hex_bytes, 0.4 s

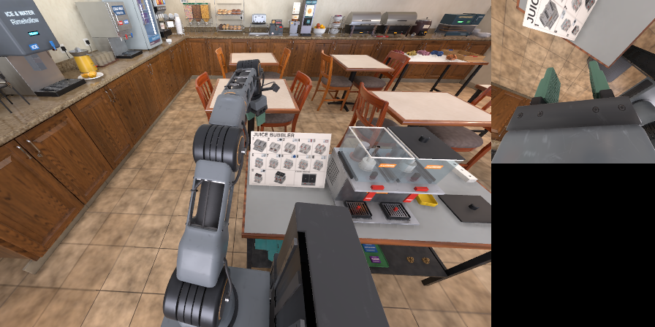R 42 365 663, 16 98 13, 63 0 -78, 50. Base. Head -83 43. Camera 1529, 0 68 73, 100 0 0

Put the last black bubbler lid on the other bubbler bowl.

80B80880480080080078168A7F9877800800
